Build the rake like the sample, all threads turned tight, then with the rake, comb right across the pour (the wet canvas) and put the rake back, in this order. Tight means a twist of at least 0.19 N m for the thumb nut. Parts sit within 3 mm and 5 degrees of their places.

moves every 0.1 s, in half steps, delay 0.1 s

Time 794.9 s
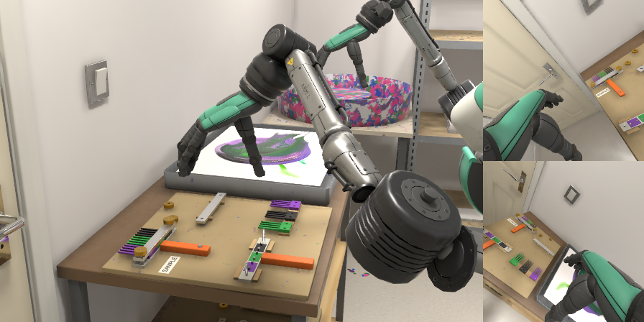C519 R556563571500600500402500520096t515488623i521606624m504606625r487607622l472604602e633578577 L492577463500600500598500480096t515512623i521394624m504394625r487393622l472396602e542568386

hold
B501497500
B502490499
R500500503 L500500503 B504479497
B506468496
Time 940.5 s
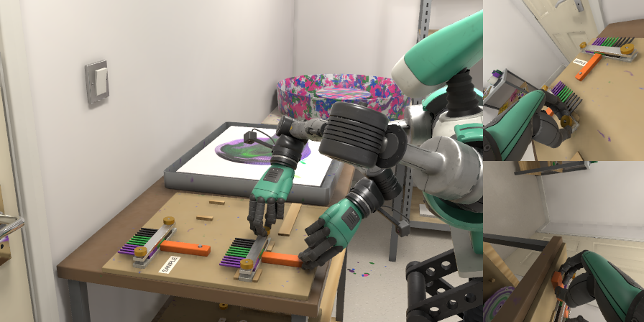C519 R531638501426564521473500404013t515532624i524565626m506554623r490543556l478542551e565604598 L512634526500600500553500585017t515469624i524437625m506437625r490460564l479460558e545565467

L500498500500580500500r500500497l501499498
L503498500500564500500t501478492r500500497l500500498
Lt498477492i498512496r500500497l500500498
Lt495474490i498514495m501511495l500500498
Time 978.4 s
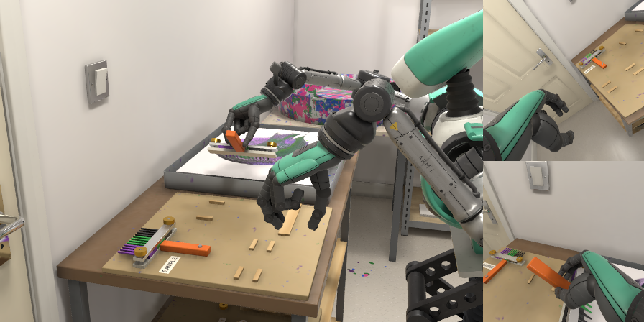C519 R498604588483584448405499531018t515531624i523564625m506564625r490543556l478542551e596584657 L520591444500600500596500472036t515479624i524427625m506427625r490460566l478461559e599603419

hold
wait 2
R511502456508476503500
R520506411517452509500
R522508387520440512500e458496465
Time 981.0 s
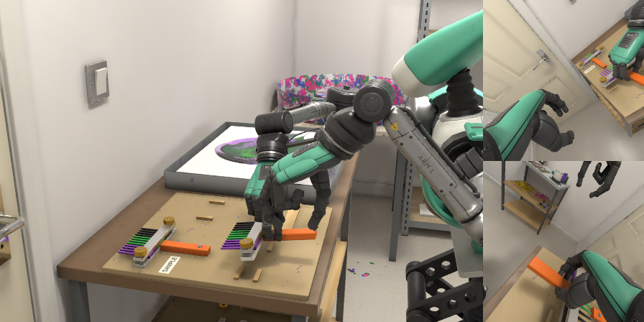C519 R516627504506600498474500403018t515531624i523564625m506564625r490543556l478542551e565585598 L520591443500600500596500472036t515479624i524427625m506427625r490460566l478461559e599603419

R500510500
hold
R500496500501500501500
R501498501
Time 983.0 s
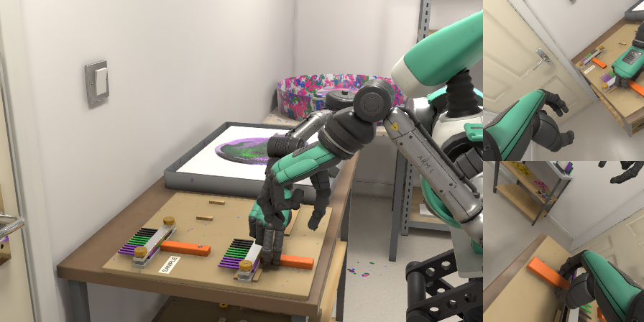C519 R515639504492600502474500404018t515531624i523564625m506564625r490543556l478542551e564588599 L520591444500600500596500472036t515479624i524427625m506427625r490460566l478461559e598603419

Rt503524491i499488496m499487495
R501498501t501509498i500496499m500496499
Rt500499500i500501500m500501500
Rt500499500
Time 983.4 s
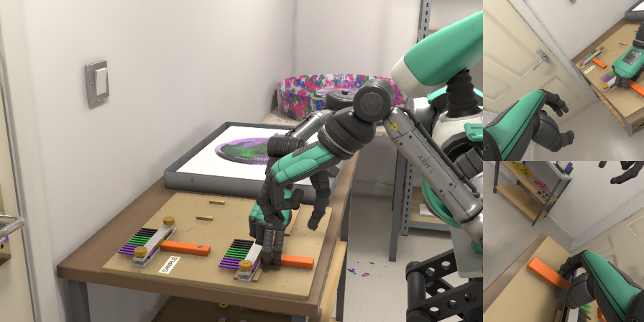C519 R515639503492600502474500404020t515530624i523564625m506564625r490543556l478542551e564588599 L520591443500600500596500472036t515479624i524427625m506427625r490460566l478461559e598603419

R500494500t500499500i499502500m500502500
R500472500t500499500i500502500m500502500
R503446500t500494500i500505500m500505500r500499501l500499501
R508434506t500491500i500507500m500507500r500500503l501498504
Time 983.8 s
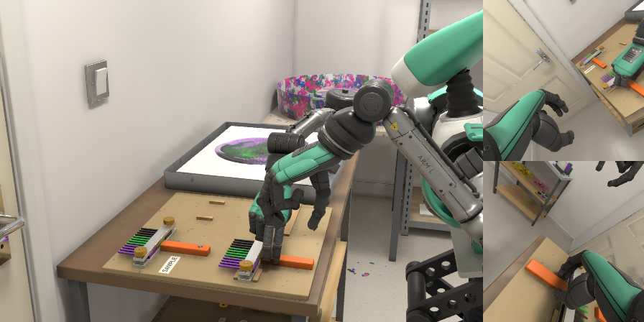C519 R515635503492600502474500404024t515528624i523567625m506567625r490543556l478542551e565587599 L520591443500600500596500472036t515479624i524427625m506427625r490460566l478461559e598603419

R518434513500502500500t500493500i500505500m500505500r500499504l500499503e507462519
R533440526500512497500r500497505l501498505e512450538
R547442538499524496500i501501500r500498506l500500503
R560446548497530494500l500500503
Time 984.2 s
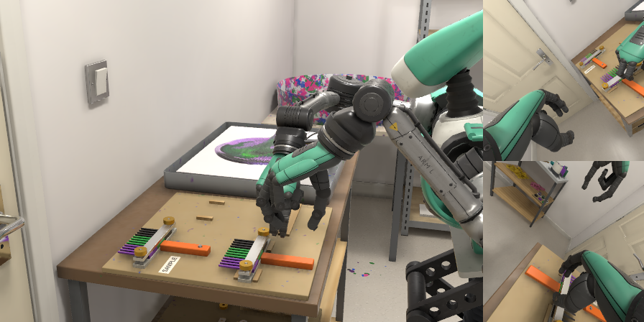C519 R520622507493600502468500405038t515520624i523573625m506573625r490540561l479540556e566579603 L520591443500600500596500472036t515479624i524427625m506427625r490460566l478461559e598603419

R565448551497530494500r500501503l500500502
R567450552499528493500r500500502
R567448552499528493500e540446556
R567448552499528493500l500500501
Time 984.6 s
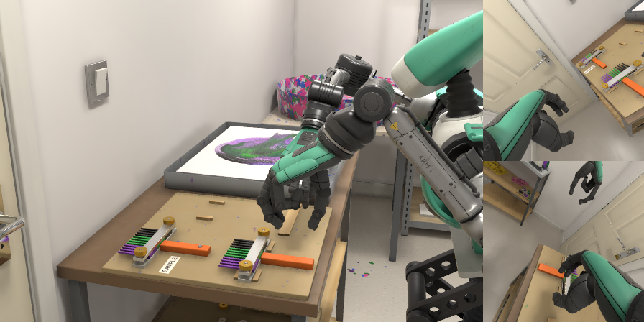C519 R534611518496600501448499414038t515520624i524573625m506573625r490540566l478540558e572568617 L520591443500600500596500472036t515479624i524427625m506427625r490460566l478461559e598603419

R563452548500528494500
R540470531502518496500l500499501
Rl501499501
R501500501500500497500
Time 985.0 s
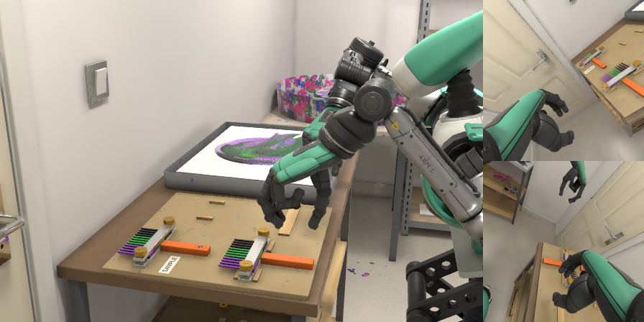C519 R545603526499600501435500424038t515520624i524573625m506573625r490540566l478539559e580559627 L520591444500600500596500472036t515479624i524427625m506427625r490460566l478461559e598603419

hold
hold
hold
hold
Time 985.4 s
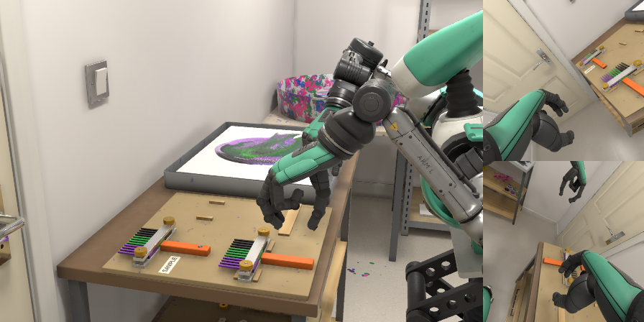C519 R545603526500600500436500423038t515520624i524573625m506573625r490540566l479539560e580559627 L520591443500600500596500472036t515479624i524427625m506427625r490460566l478461559e598603419

hold
hold
hold
hold
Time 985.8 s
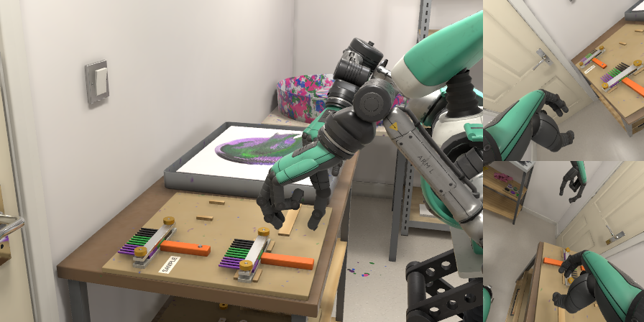C519 R545603526500600500436500423038t515520624i524573625m506573625r490540566l479539560e580559627 L520591443500600500596500472036t515479624i524427625m506427625r490460566l478461559e598603419

hold
hold
hold
hold
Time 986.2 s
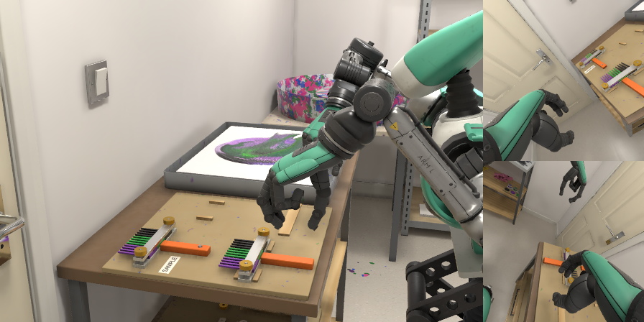C519 R545603526500600500436500423038t515520624i524573625m506573625r490540566l479539560e580559627 L520591443500600500596500472036t515479624i524427625m506427625r490460566l478461559e598603419

done
